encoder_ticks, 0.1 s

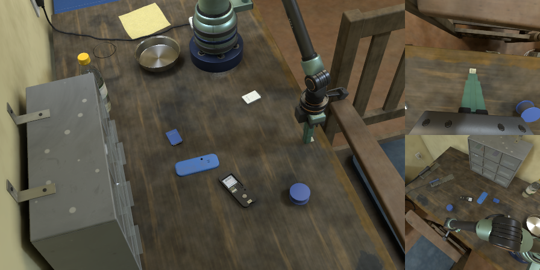R joints -19 44 97 39 109, 420 145 12, 0 0 -100, 100 0 0, 0. Camera 1117 -263 1067, -60 10 -79, 25 97 -7
1832,2547,3155,2490,3289,0

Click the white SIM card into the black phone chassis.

1819,2553,3146,2493,3302,0
